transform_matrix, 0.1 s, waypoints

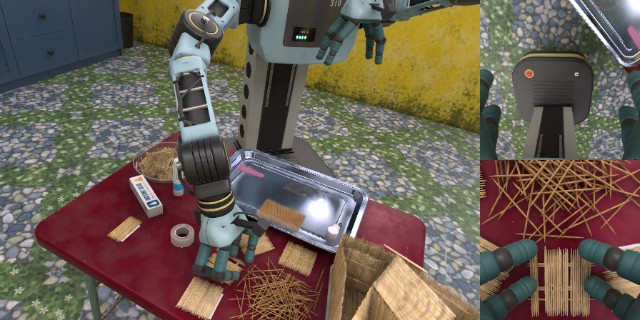R 642 -376 7, 26 22 -94, 65 -76 0, 30, tips 19 -24 113, 19 21 112, -19 28 114, -19 -28 114. L 346 -35 295, 0 0 -100, 0 -100 0, 112, tips 19 66 131, 19 -66 131, -19 -66 131, -19 66 131. Camera 1004 -529 514, -77 30 -56, 30 95 9
right matrix: 0.719 0.645 0.257 0.642 0.608 -0.764 0.217 -0.376 0.337 0.000 -0.942 0.007; gripper: 0.030; thumb: 0.019 -0.024 0.113; index: 0.019 0.021 0.112; middle: -0.019 0.028 0.114; ring: -0.019 -0.028 0.114
left matrix: 1.000 0.001 -0.002 0.346 0.001 -1.000 0.002 -0.035 -0.002 -0.002 -1.000 0.295; gripper: 0.112; thumb: 0.019 0.066 0.131; index: 0.019 -0.066 0.131; middle: -0.019 -0.066 0.131; ring: -0.019 0.066 0.131

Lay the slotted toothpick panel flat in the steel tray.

right matrix: 0.722 0.639 0.265 0.642 0.602 -0.769 0.213 -0.377 0.340 0.005 -0.940 0.011; middle: -0.019 0.020 0.111; ring: -0.019 -0.020 0.111
left matrix: 1.000 0.000 -0.003 0.346 0.000 -1.000 0.002 -0.035 -0.003 -0.002 -1.000 0.294
